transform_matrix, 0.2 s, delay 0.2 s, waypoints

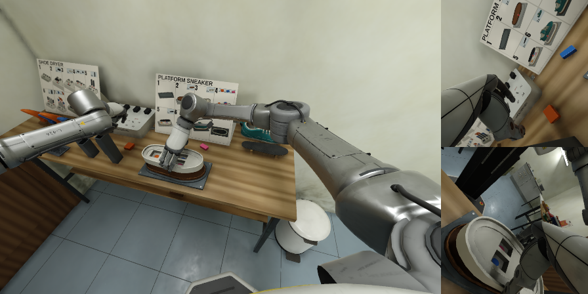R 617 64 88, 19 32 -93, -87 50 0, 103, tips 9 -12 132, 25 111 135, 7 104 136, -11 103 131. L 817 297 141, 22 37 -90, -86 51 0, 35, tips 13 -15 134, 16 -86 135, 7 -47 80, -11 -44 71. Base. Camera 136 -17 631, 67 -16 -73, -23 -97 0
right matrix: -0.466 -0.865 0.186 0.617 -0.802 0.501 0.324 0.064 -0.374 0.002 -0.928 0.088; gripper: 0.103; thumb: 0.009 -0.012 0.132; index: 0.025 0.111 0.135; middle: 0.007 0.104 0.136; ring: -0.011 0.103 0.131
left matrix: -0.455 -0.862 0.224 0.817 -0.776 0.507 0.374 0.297 -0.436 -0.004 -0.900 0.141; gripper: 0.035; thumb: 0.013 -0.015 0.134; index: 0.016 -0.086 0.135; middle: 0.007 -0.047 0.080; ring: -0.011 -0.044 0.071
base: 0.000 0.000 0.000

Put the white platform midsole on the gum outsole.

right matrix: -0.484 -0.861 0.158 0.613 -0.817 0.509 0.272 0.060 -0.315 0.002 -0.949 0.075; gripper: 0.087; thumb: 0.005 0.007 0.136; index: 0.024 0.105 0.137; middle: 0.007 0.098 0.135; ring: -0.011 0.100 0.132
left matrix: -0.455 -0.862 0.224 0.817 -0.776 0.507 0.375 0.296 -0.437 -0.003 -0.900 0.142; index: 0.016 -0.087 0.135; ring: -0.011 -0.044 0.072
base: 0.000 -0.001 0.000
